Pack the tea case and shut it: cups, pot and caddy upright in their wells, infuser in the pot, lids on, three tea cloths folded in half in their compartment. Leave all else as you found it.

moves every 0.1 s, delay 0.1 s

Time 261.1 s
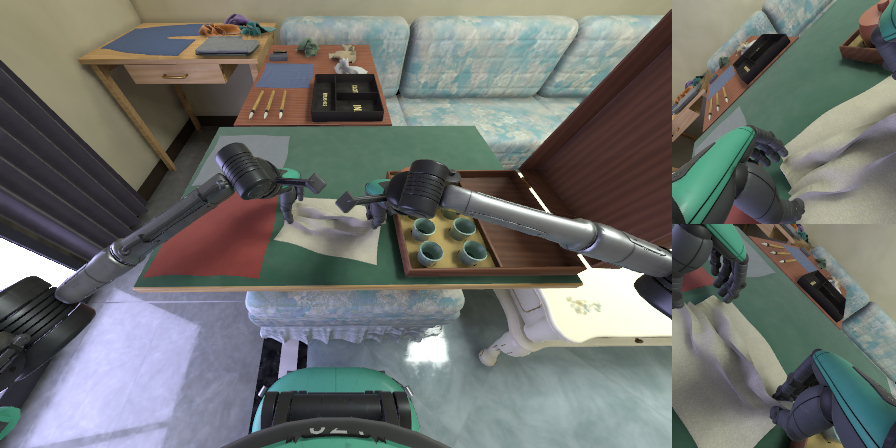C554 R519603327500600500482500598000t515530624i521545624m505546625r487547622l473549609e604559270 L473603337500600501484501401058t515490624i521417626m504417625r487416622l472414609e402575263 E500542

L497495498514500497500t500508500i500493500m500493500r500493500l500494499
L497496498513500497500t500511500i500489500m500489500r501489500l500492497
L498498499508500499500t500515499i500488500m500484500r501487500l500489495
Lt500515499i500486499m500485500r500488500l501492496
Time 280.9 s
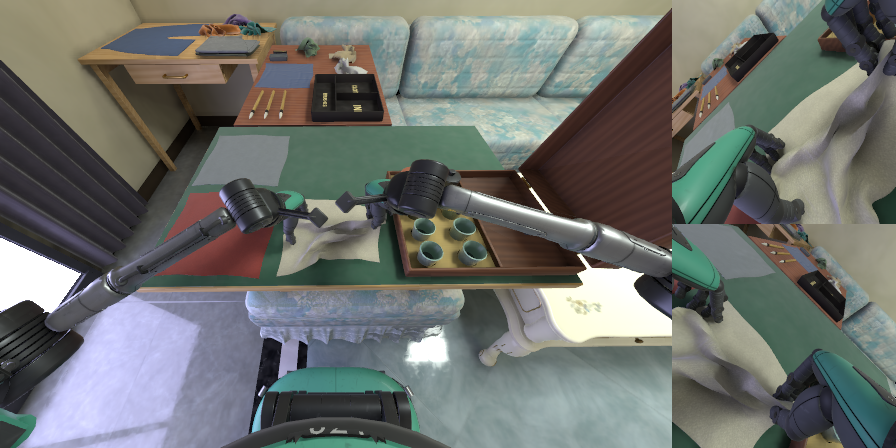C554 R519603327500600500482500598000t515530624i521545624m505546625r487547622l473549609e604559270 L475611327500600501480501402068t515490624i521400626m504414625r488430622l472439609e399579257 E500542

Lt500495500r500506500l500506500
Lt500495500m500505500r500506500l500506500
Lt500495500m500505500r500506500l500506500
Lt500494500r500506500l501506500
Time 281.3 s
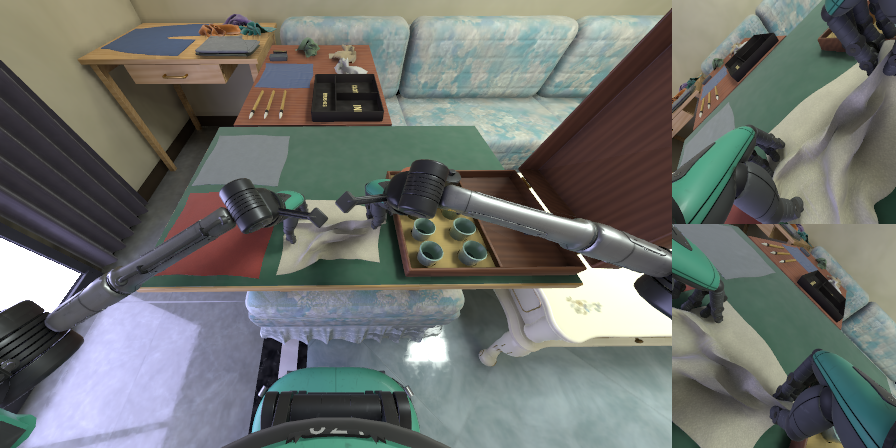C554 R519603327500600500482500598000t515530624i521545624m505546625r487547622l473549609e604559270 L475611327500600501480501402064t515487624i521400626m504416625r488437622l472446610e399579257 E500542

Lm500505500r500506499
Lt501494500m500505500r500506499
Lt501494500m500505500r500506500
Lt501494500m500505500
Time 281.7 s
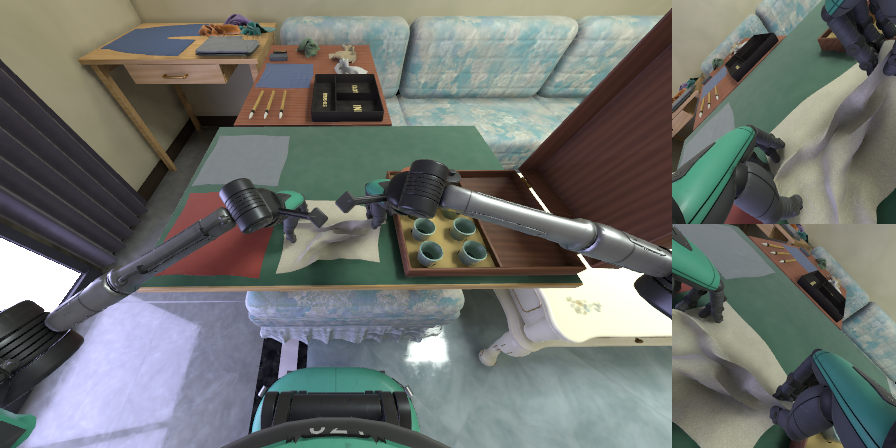C554 R519603327500600500482500598000t515530624i521545624m505546625r487547622l473549609e604559270 L475611327500600500480500402061t514485625i521400626m504418625r488444621l473451610e399579257 E500542

Lt500493500m500505500r500505500
Lt500493500m500505500r500505500
Lt500492500m500505500r500505500
Lt501492500m500506500
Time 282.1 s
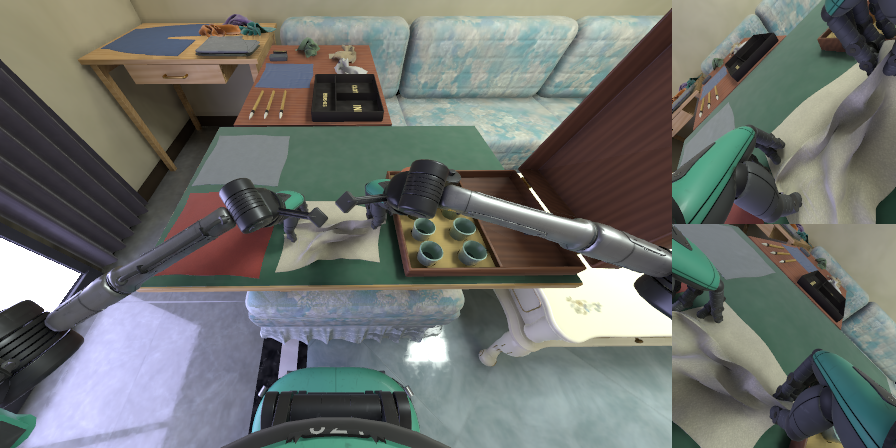C554 R519603327500600500482500598000t515530624i521545624m505546625r487547622l473549609e604559270 L475611327500600500480500402057t514482625i521400626m504421626r488450622l473451610e399579257 E500542

Lt501497499
Lm500506500
Lm500506499
hold
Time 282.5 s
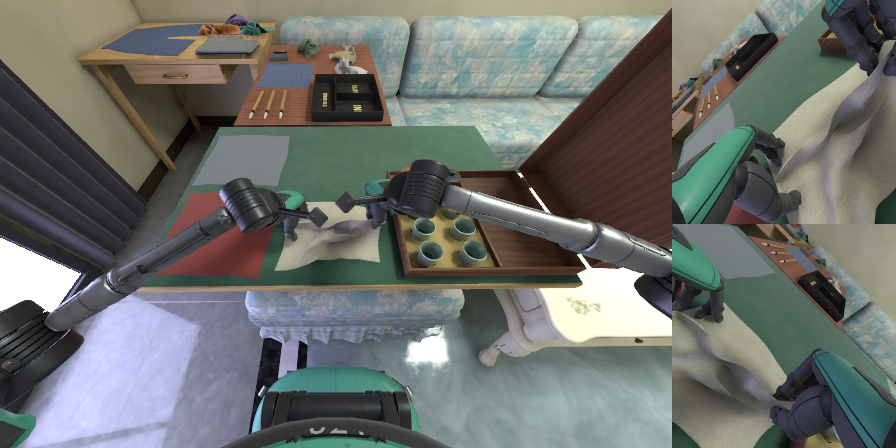C554 R519603327500600500482500598000t515530624i521545624m505546625r487547622l473549609e604559270 L475611327500600500480501402052t515480624i521400626m504425626r488453622l473451610e399579257 E500542

Lt500499500m500501500r499498500l499498500
Lt500494500i500498500m500501500r499470501l497475502
Lt501490498i500501500m500502499r500464500l500463500
Lt501490498m500503499l502469499
Lt501491498i500503501m500504499r501488498l503486497
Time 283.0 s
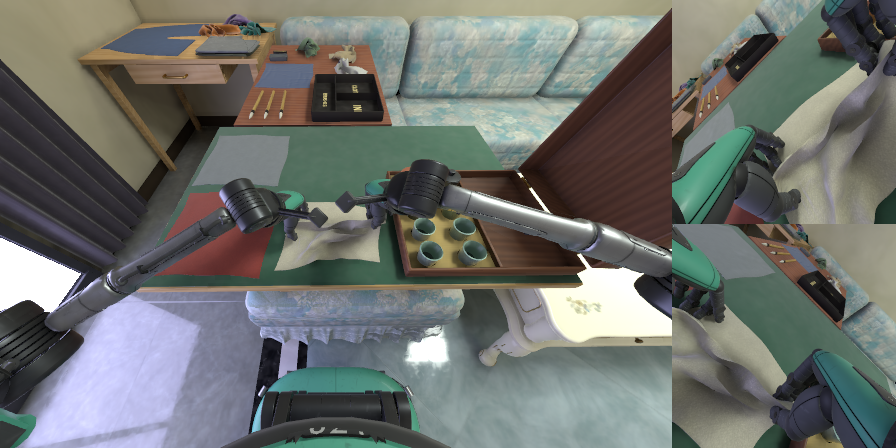C554 R519603327500600500482500598000t515530624i521545624m505546625r487547622l473549609e604559270 L475611327500600500480500402049t515477624i521399626m504426625r487430623l470430612e399579257 E500542

hold
hold
hold
L500498500
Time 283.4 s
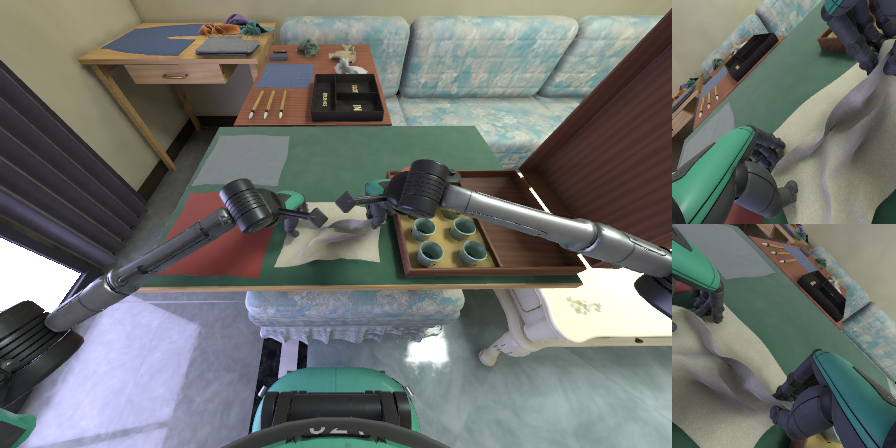C554 R519603327500600500482500598000t515530624i521545624m505546625r487547622l473549609e604559270 L475611327500600501480501402039t516469622i521401626m504429625r488418621l473417609e399579256 E500542

L500495500t499505501i500505500m500498500l500499500
Lt499517502i500506500m500489501r500496500l500495500
Lt499529502i500503499m500479501r500490500l500493500
Lt500525501i501501499r500490500l500491498
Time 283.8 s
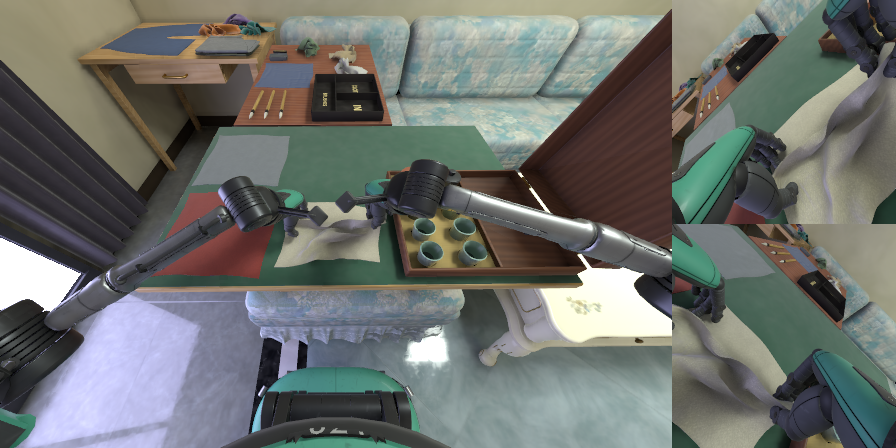C554 R519603327500600500482500598000t515530624i521545624m505546625r487547622l473549609e604559270 L475610327500600500480500402042t515474623i520407627m504426625r488417621l472415609e399579257 E500542

Lm500489500
hold
Lt500502500
hold
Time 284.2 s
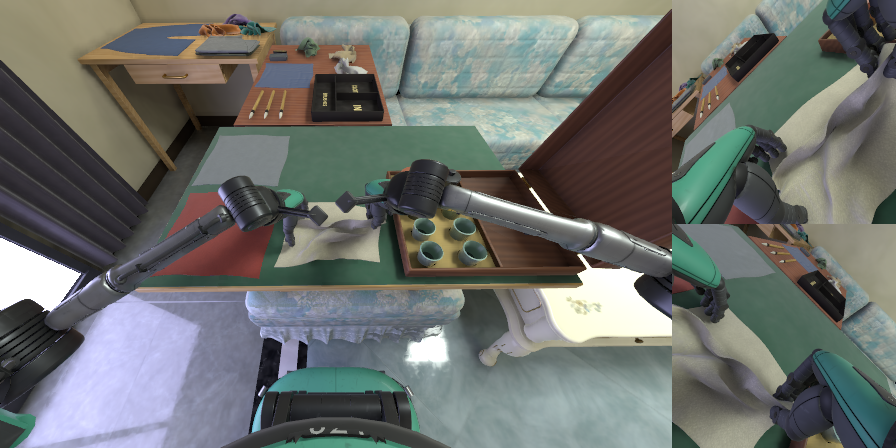C554 R519603327500600500482500598000t515530624i521545624m505546625r487547622l473549609e604559270 L475610327500600500480500402076t515499624i521408626m504408625r488407621l473409609e399579257 E500542

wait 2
L500501499501500500500
hold
L500501500501500500500
hold
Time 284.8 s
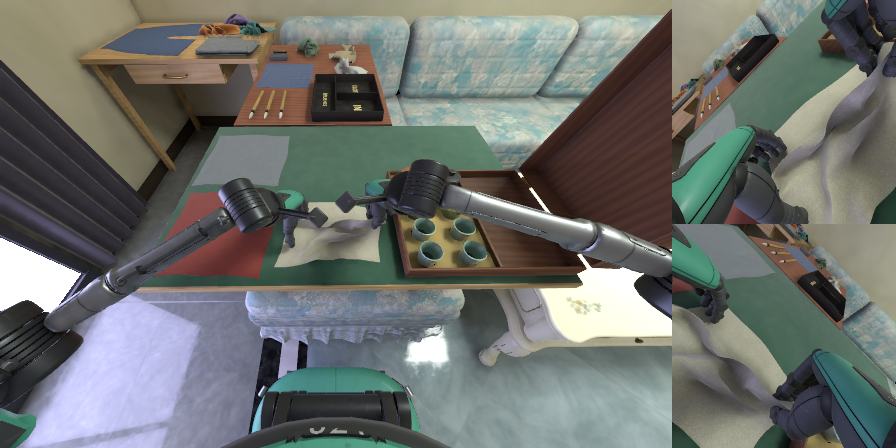C554 R519603327500600500482500598000t515530624i521545624m505546625r487547622l473549609e604559270 L475610327500600501480501402076t515499625i521408626m504408625r488407621l473409609e399579256 E500542

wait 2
Lt500496500i500503500m500505500r500505500l499505501
Ll499505501
Lt500496500m500505500r500505500l499503500
Lt500496500i500503500m500505500r500505500
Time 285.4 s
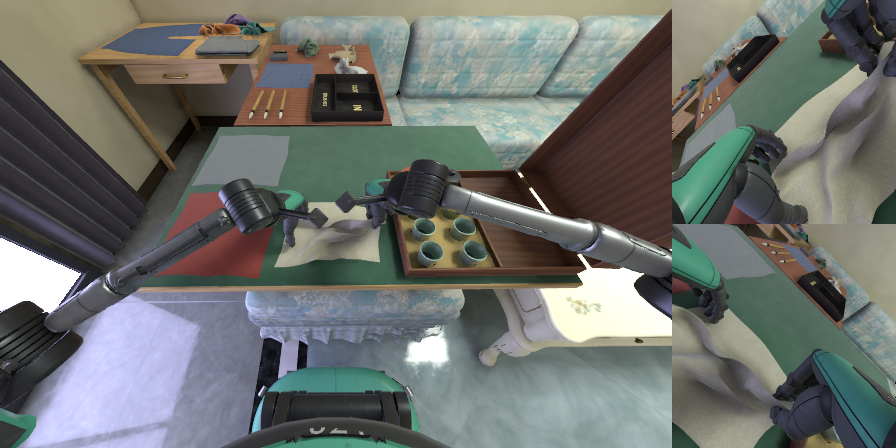C554 R519603327500600500482500598000t515530624i521545624m505546625r487547622l473549609e604559270 L475611327500600502480502402073t515497625i521409626m504410626r488410621l473413610e399579256 E500542

Lt500496500m500505500r500505500l499497498
Lt500496500i500503500m500505500r500505500l499496498
Lt500496500i500503500m500505500r500505500l499492498
Lt500496500m500505500r500505500
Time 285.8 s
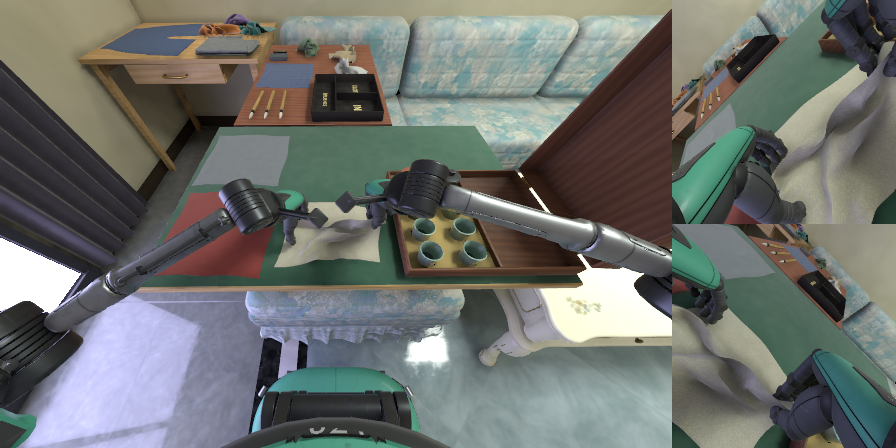C554 R519603327500600500482500598000t515530624i521545624m505546625r487547622l473549609e604559270 L475611327500600502480502402062t515492625i521413626m504417626r488417621l473417611e399579256 E500542

Lt500496500i500503500m500505500r500505500
Lt500496500i500503500m500505500r500505500
Lt500496500i500503500m500505500r500505500
Lt500496500i500504500m500505500r500505500
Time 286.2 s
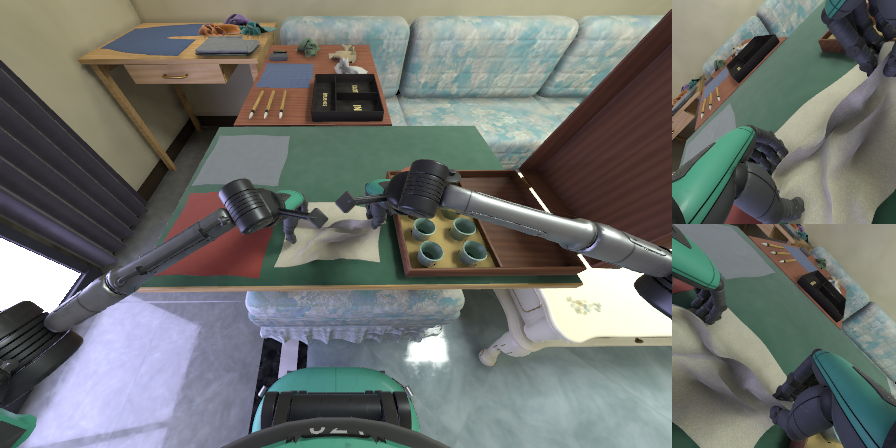C554 R519603327500600500482500598000t515530624i521545624m505546625r487547622l473549609e604559270 L475611327500600502480502402053t515488625i521416626m504423626r488423621l472410609e399579256 E500542

Lt500496500i500504500m500505500r500505500
Lt500496500i500505500m500506500r500505500
Lt500496500i500506500m500506500r500505500
Lt500496500i500506500m500506500r500505500
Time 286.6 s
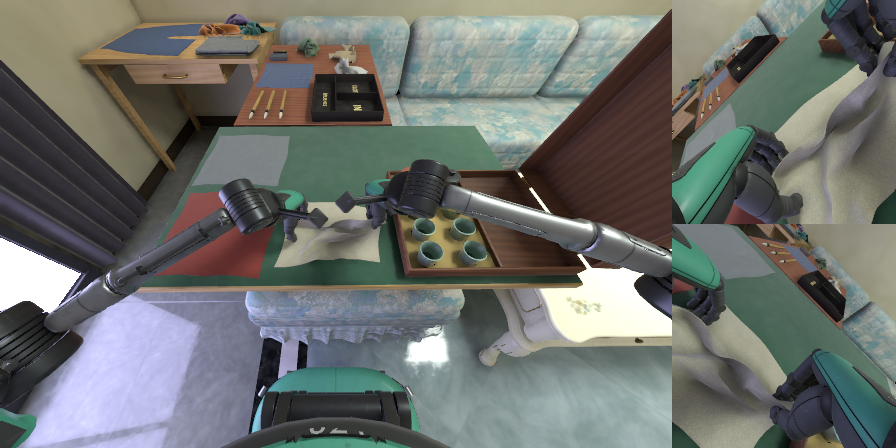C554 R519603327500600500482500598000t515530624i521545624m505546625r487547622l473549609e604559270 L475611327500600502480502402043t515483625i521421626m504430626r488429621l472409609e399579256 E500542

Lt500496500i500507500m500506500r500505500
Lt499496500i500507500m500506500r500505500
Lt499495500i500507500m500506500r500505500
Lt500495500i500507500m500506500r500505500
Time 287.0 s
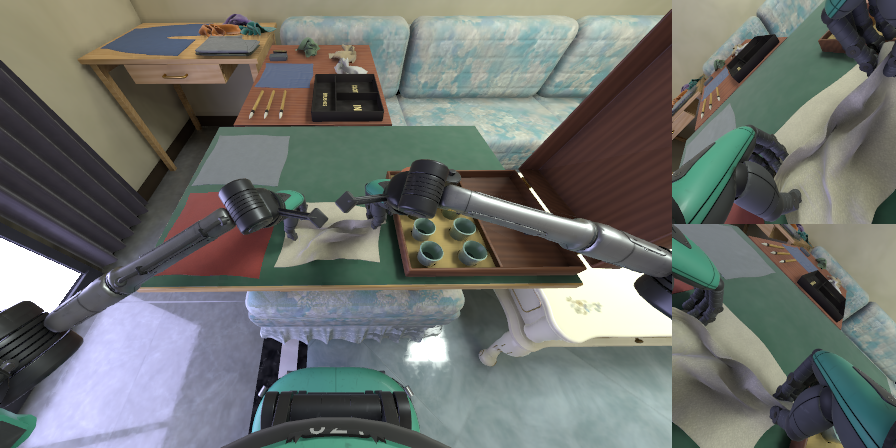C554 R519603327500600500482500598000t515530624i521545624m505546625r487547622l473549609e604559270 L475611327500600502480502402030t515478625i521429626m504437626r488435621l472409609e399579256 E500542

Lt500495500i500507500m500506500r500505500
Lt500495500i500507500m500506500r500505500
Lt500495499i500507499m500506499r500505500
Lt500495499i500507499m500506499r500505500
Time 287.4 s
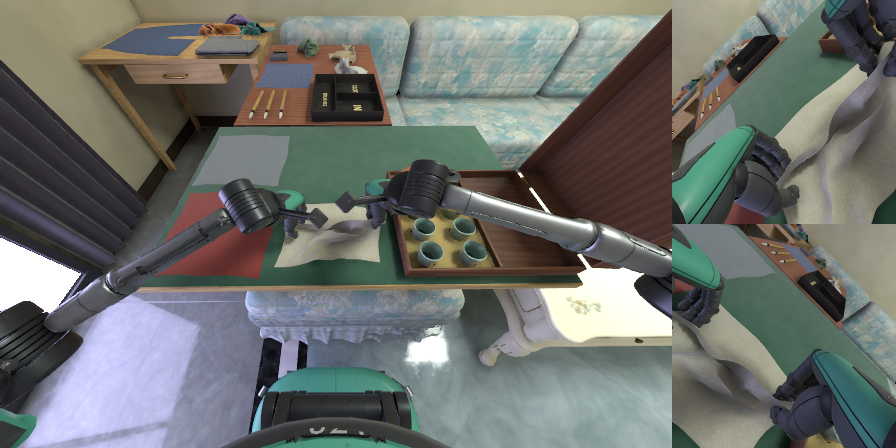C554 R519603327500600500482500598000t515530624i521545624m505546625r487547622l473549609e604559270 L475611327500600502480502402018t515473625i521437626m504444626r488440622l472409609e399579256 E500542

Lt500495500i500507500m500506500r500505500
Lt500497500i500505500m500505500r500505500
Lt500497500i500505500m500504500r500505500
Lt500495500i500506499r500505500
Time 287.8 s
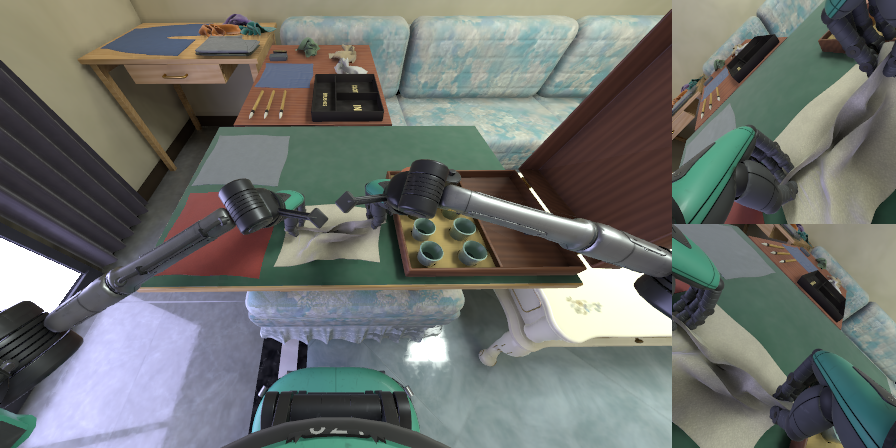C554 R519603327500600500482500598000t515530624i521545624m505546625r487547622l473549609e604559270 L475610327500600502480502402005t515468625i521446626m504450626r488447622l472409609e399579256 E500542

Li500506499r500504500
Lt500494500i500506499r500503500
hold
Lt500492498i499504499m500504498
